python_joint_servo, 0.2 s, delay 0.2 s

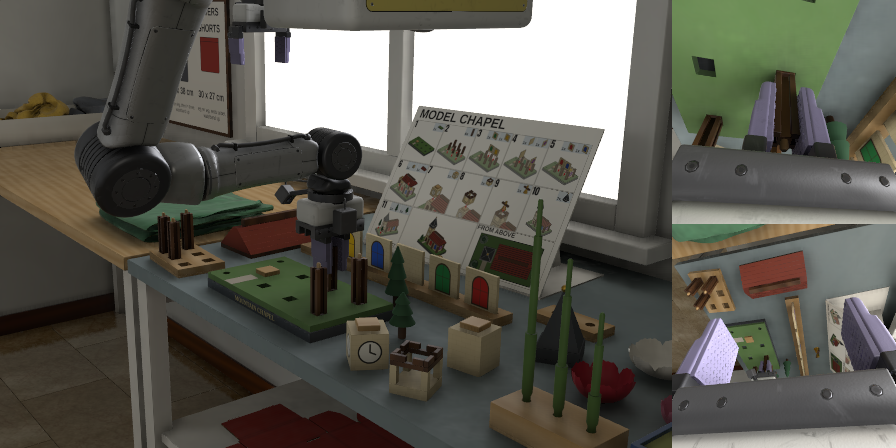R joints 68 26 -59 72 64 -103 38, 640 -200 358, 0 0 -100, 0 -100 0, 94. L joints 27 13 -93 107 26 -93 94, 195 -39 71, 0 0 -100, -2 -100 0, 18. Torso joints 512. Base. Camera -781 705 459, 76 -59 -26, -61 -79 1
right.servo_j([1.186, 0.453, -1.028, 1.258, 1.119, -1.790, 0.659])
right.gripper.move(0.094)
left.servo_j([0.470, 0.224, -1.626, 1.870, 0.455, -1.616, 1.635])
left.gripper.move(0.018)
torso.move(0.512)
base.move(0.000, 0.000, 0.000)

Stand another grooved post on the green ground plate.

right.servo_j([1.185, 0.453, -1.028, 1.259, 1.120, -1.790, 0.660])
left.servo_j([0.466, 0.223, -1.623, 1.862, 0.457, -1.615, 1.638])
left.gripper.move(0.033)
